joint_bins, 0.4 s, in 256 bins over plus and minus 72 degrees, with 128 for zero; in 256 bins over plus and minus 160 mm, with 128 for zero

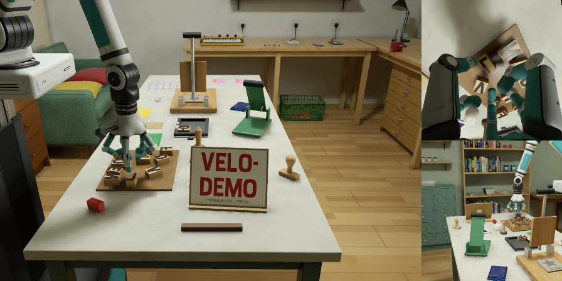R joints 22 35 126 2 19 -116, 436 -150 79, 0 1 -100, -3 100 1, 50, tips 0 -53 147, 25 -8 109, 13 18 147, -13 18 147, -25 -8 108. Torso joints 766. Base. Camera 688 -1095 558, -2 91 -40, 100 2 0

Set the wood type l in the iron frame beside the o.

130 132 127 128 125 129 81 128 128 128 128 128 128 128 128 128 128 128 128 128 128 128 128 128 128 128
